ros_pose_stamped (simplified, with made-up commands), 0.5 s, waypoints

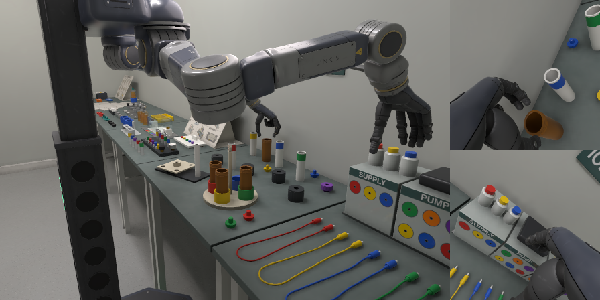R 451 -572 1063, 0 0 -100, 100 0 0, 96, tips 15 -12 123, 21 106 124, 4 106 125, -13 107 122, -28 104 102. L 671 136 911, 0 0 -100, -79 61 0, 49, tips 15 -15 124, 24 -79 126, 6 -79 125, -10 -40 66, -21 -39 60. Base. Camera -180 -942 1245, 48 83 -29, 86 -51 -1
right_pose: {position: {x: 0.4505, y: -0.5723, z: 1.0633}, orientation: {x: -0.709, y: -0.706, z: 0.001, w: 0.000}}
right_gripper: {position: 0.0960}
right_thumb: {thumb_x: 0.0150, thumb_y: -0.0120, thumb_z: 0.1231}
right_index: {index_x: 0.0211, index_y: 0.1057, index_z: 0.1242}
right_middle: {middle_x: 0.0040, middle_y: 0.1063, middle_z: 0.1253}
right_ring: {ring_x: -0.0125, ring_y: 0.1067, ring_z: 0.1216}
right_little: {little_x: -0.0281, little_y: 0.1044, little_z: 0.1022}
left_pose: {position: {x: 0.6714, y: 0.1363, z: 0.9106}, orientation: {x: 0.440, y: -0.898, z: 0.001, w: 0.002}}
left_gripper: {position: 0.0491}
left_thumb: {thumb_x: 0.0151, thumb_y: -0.0147, thumb_z: 0.1241}
left_index: {index_x: 0.0237, index_y: -0.0787, index_z: 0.1256}
left_middle: {middle_x: 0.0064, middle_y: -0.0789, middle_z: 0.1253}
left_ring: {ring_x: -0.0099, ring_y: -0.0400, ring_z: 0.0658}
left_little: {little_x: -0.0211, little_y: -0.0392, little_z: 0.0599}
base: {forward: 0.0000, left: 0.0000, turn_left: 0.000}

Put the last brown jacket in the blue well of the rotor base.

right_pose: {position: {x: 0.4509, y: -0.5722, z: 1.0631}, orientation: {x: -0.709, y: -0.706, z: 0.001, w: 0.000}}
left_pose: {position: {x: 0.6728, y: 0.1371, z: 0.8769}, orientation: {x: 0.441, y: -0.898, z: 0.001, w: -0.001}}
left_gripper: {position: 0.0339}
left_thumb: {thumb_x: 0.0151, thumb_y: -0.0232, thumb_z: 0.1241}
left_index: {index_x: 0.0237, index_y: -0.0714, index_z: 0.1252}
left_middle: {middle_x: 0.0064, middle_y: -0.0715, middle_z: 0.1249}
left_little: {little_x: -0.0208, little_y: -0.0395, little_z: 0.0596}
